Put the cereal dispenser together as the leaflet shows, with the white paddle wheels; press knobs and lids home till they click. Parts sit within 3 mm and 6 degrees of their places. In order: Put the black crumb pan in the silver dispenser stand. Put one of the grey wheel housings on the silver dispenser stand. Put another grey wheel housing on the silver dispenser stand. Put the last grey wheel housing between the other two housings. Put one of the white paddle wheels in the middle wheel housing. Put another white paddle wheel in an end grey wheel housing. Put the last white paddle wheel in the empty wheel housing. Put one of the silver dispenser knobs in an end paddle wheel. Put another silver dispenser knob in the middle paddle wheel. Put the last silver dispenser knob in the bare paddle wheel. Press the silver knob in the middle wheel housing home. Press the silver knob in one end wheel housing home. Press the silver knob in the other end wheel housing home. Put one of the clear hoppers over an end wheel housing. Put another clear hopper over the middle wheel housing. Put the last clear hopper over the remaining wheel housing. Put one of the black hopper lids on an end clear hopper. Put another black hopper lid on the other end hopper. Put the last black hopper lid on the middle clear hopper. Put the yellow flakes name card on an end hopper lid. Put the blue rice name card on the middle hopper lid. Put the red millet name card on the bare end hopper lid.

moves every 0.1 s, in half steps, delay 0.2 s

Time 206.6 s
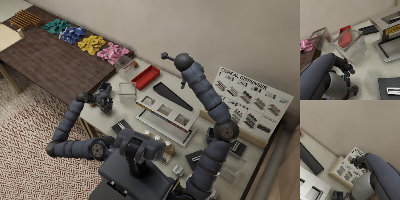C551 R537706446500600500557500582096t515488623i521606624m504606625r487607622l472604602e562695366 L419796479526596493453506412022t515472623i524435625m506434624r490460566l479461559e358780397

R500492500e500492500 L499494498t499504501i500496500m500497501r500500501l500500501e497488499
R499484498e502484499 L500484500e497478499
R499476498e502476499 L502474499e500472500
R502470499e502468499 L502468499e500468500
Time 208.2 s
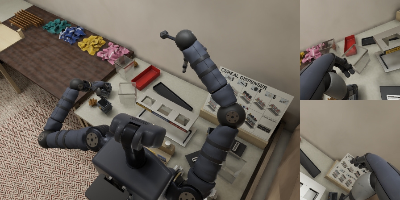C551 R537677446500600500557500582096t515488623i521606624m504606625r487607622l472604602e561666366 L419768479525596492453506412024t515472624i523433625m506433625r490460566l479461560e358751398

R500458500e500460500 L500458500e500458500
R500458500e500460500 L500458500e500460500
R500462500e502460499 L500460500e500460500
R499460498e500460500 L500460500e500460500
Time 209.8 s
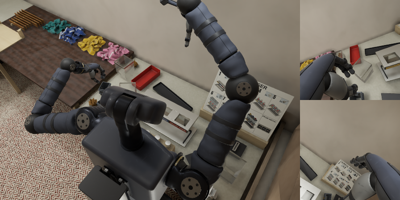C551 R537641446500600500557500582096t515488623i521606624m504606625r487607622l472604602e561631366 L419731479525596493453506412024t515472624i523433625m506433625r490460566l479461560e358716398

R502480499e506474499 L500478500e501472497
R502490499e503488501 L500488500e499486498
Re500498500
hold
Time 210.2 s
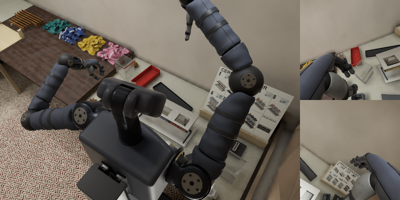C551 R537636446500600500557500582096t515488623i521606624m504606625r487607622l472604602e563626366 L419727479525596493453506412024t515472624i523433625m506433625r490460566l479461560e358710397

hold
R500498500
hold
B501500497
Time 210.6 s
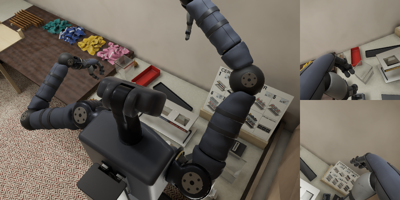C551 R537636446500600500557500582096t515488623i521606624m504606625r487607622l472604602e562625366 L419727479526596493453506412024t515472624i523433625m506433625r490460566l479461560e358710397

B504500487
B508500472
R507500501 L505500502 B513500457
B516499445
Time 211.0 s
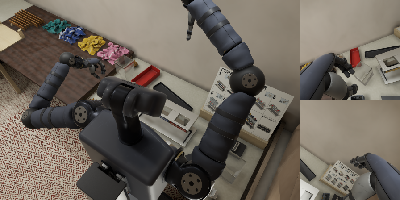C551 R543636443501600500562500579096t515488623i521606624m504606625r487607622l472604602e564625364 L428727483525596491449506414024t515472624i523433625m506433625r490460566l479461560e362710403

L510500501 B519499435
L507498500 B521499429
R502500496 B522499428
B521499428
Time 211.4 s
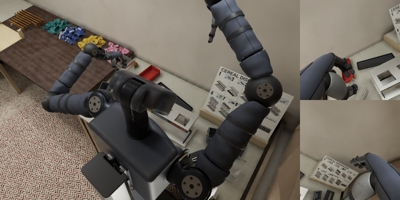C551 R566636435500600500574500567096t515488623i521606624m504606625r487607622l472604602e574625352 L459727494523596487435506424024t515472624i523433625m506433625r490460566l479461560e381710427

B520499433
B517499441
B514499453
B510499467
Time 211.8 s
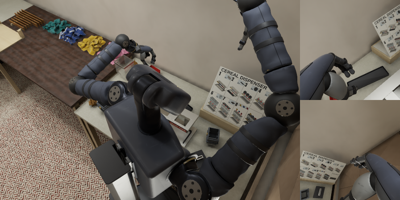C551 R593636419500600500587500550096t515488623i521606624m504606625r487607622l472604602e581626337 L501727499520596482420505440024t515472624i523433625m506433625r490460566l479461560e407709450

B506500483
R492496501 L493500500
R490498503 L490500500
R493498503
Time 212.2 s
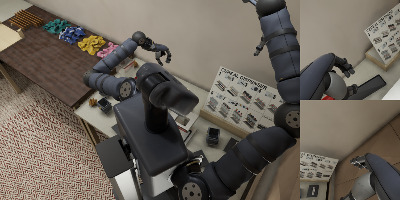C551 R598636414500600500589500546096t515488623i521606624m504606625r487607622l472604602e583626332 L510727499519596481417505444024t515472624i523433625m506433625r490460566l479461560e417709456

hold
hold
hold
hold
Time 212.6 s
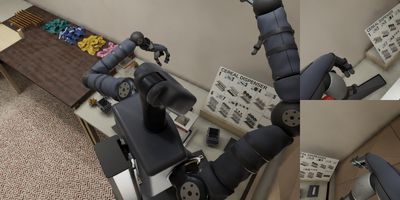C551 R597636415500600500589500546096t515488623i521606624m504606625r487607622l472604602e582625332 L509727499519596482417506444024t515472624i523433625m506433625r490460566l479461560e416710455

hold
hold
L499520504498500499500
L499544512497498498500
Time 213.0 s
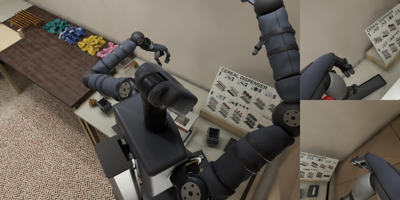C551 R597636415500600500589500546096t515488623i521606624m504606625r487607622l472604602e582625332 L508727499519596482417506444024t515472624i523433625m506433625r490460566l479461560e416710455

L499570519496496495500
L495590524493496492500
L494604528493496492500
L493608530493496492500e507524490
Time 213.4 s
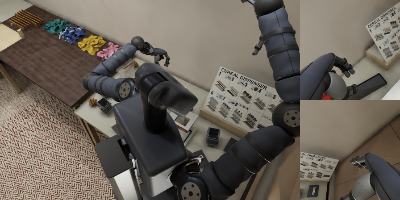C551 R597636415500600500589500546096t515488623i521606624m504606625r487607622l472604602e582625332 L508741503523595478419506442024t515472624i523433625m506433625r490460566l479461560e416714452

L494608528493494492500
L494608528492494494500
L497608528493494492500
L497608528493496492500
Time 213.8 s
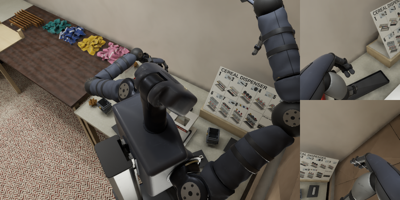C551 R597636415500600500589500546096t515488623i521606624m504606625r487607622l472604602e582625332 L507767510529592473421507439024t515472624i523433625m506433625r490460566l479461560e419720451

L496608526493496492500
L496608526495494494500
L498610523495494494500
L500608520495496494500
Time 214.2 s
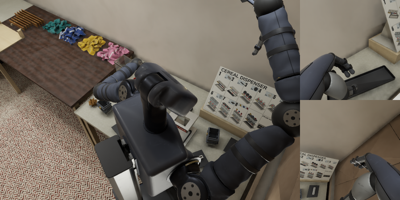C551 R597636415500600500589500546096t515488623i521606624m504606625r487607622l472604602e582625332 L507787515534589469424508436024t515472624i523433625m506433625r490460566l479461560e429731450

L503606512495498496500
L506600505497498498500
L508580499
L508556493
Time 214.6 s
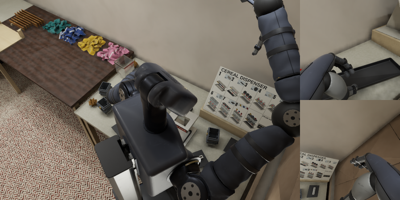C551 R597636415500600500589500546096t515488623i521606624m504606625r487607622l472604602e582625332 L508810518538586466425508434024t515472624i523433625m506433625r490460566l479461560e445741452

L504528495
L500510497
hold
hold
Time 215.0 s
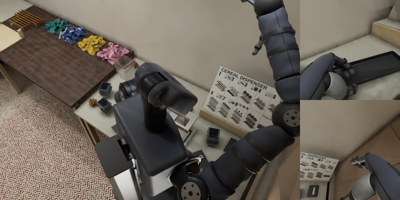C551 R597636415500600500589500546096t515488623i521606624m504606625r487607622l472604602e582625332 L509818517538586467425508434024t515472624i523433625m506433625r490460566l479461560e452743452

L503512500t500497500i500503500m500504500
L506524499t500496500m500505500
L507530498i500504500m500505500
L505530496499498502500t500497500i500504500m500505500
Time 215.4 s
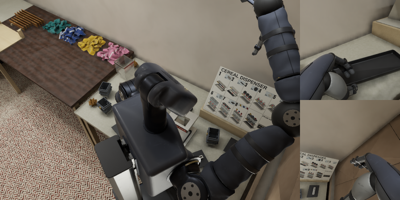C551 R597636415500600500589500546096t515488623i521606624m504606625r487607622l472604602e582625332 L510821516538586467425508434017t515469624i523436625m506437625r490460566l479461560e454743453

L506530495t500497500m500505500
L506526495500500500500i500504500m500505500
L502516497t500497500i500504500m500505500
Lt500497500i500504500m500501500
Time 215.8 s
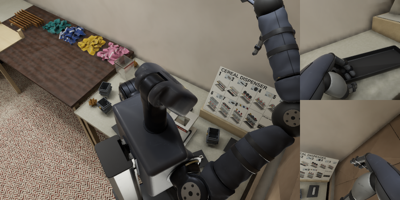C551 R597636415500600500589500546096t515488623i521606624m504606625r487607622l472604602e582625332 L511827516538586467426507434010t515466624i523440625m506442625r490460566l479461560e461744454

Lt500497500i500504500m500499500
Lt500497500i500504500
L500504497t500497500i500504500
Lt500497501i500499500
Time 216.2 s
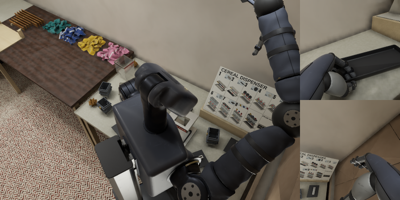C551 R597636415500600500589500546096t515488623i521606624m504606625r487607622l472604602e582625332 L511827516539586467426508434004t515463624i524444626m507443625r490460566l479461560e462744455

Lt500497501m500499501
Lt500496500
Lt501491496i499506498m499503499l500500499
Lt503473486i497516494m499512494r500500498l500500497
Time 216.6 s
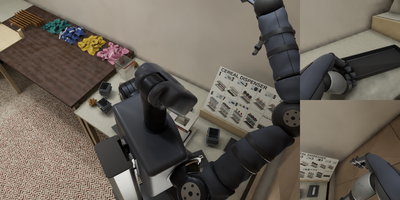C551 R597636415500600500589500546096t515488623i521606624m504606625r487607622l472604602e582625332 L511827516538586467426508434001t515460625i524443625m507443625r490460566l479461560e461744455

Lt506460474i495523489m498521488r500500497l501500497
Lt507458470i495524487m498521487r500500497
Lt507458471i494524487r500500497l501499498
Lr500500497l501500498
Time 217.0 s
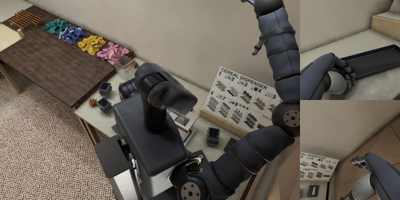C551 R597636415500600500589500546096t515488623i521606624m504606625r487607622l472604602e582625332 L511827516538586467426508434000t515457623i524446625m507445624r490460563l479461557e461744455

L497500500r500500497l500500498
L497482500r500500497l500500498
L497462500
L500450500t506462476i494522489m498518489r500499497l500499498
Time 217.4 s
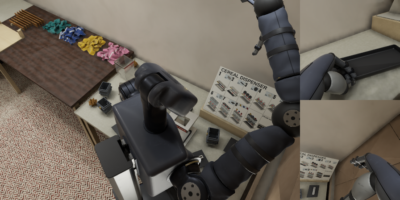C551 R597636415500600500589500546096t515488623i521606624m504606625r487607622l472604602e582626332 L511826516538586467426507434000t515457623i524446625m506445624r490460560l479460554e460744454

L500450500t507459472i494524487m498521488l500499498
L500466500
Lm498521487r499499499l500499499e486494502
Li494525486l500499499
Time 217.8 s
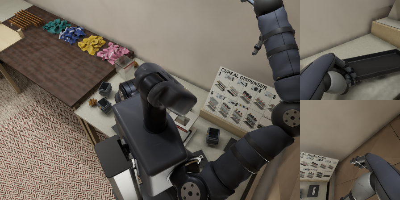C551 R597636415500600500589500546096t515488623i521606624m504606625r487607622l472604602e582625332 L511817516538586467426507434000t515457623i524445625m506446624r491459557l479459552e451743451

hold
L501496498r500498499
L508478493
L515458486
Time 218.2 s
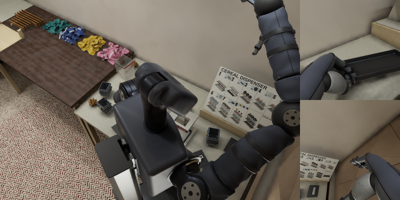C551 R597636415500600500589500546096t515488623i521606624m504606625r487607622l472604602e582626332 L511817516538586466426507434000t515457623i524445625m506446624r490458556l478458551e450743451

L524434478
L530414470
L533402465500502497500
L537400460
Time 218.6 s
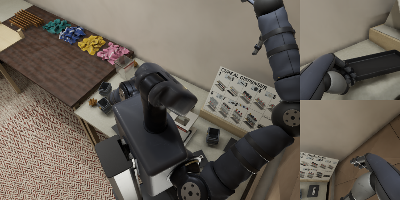C551 R597636415500600500589500546096t515488623i521606624m504606625r487607622l472604602e582626332 L516804511538586467426507434000t515457623i524445625m506446624r490457556l478458551e440740449

L538400458500502497500
L536400454e459458512
L536400454500502497500t506460473i494526486
L536402454
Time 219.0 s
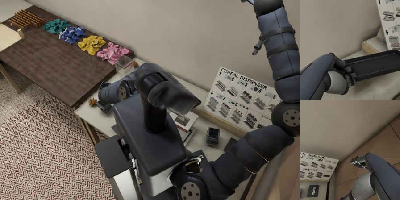C551 R597636415500600500589500546096t515488623i521606624m504606625r487607622l472604602e582626332 L524780501538586466425508435000t515457623i524445625m506446624r490457556l478458551e429732450

L534402453500502497500
L533402452
L534402450500502497500
L533402452
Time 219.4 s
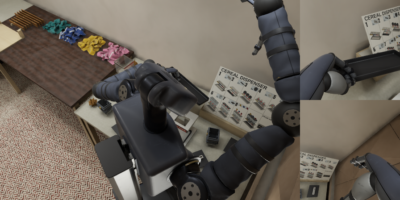C551 R597636415500600500589500546096t515488623i521606624m504606625r487607622l472604602e582626332 L531760491539586466424509436000t515457623i523445625m506446624r490457556l478458551e425725452

L533402452
L533404452500502497500
L533404452
L533402452501502498500
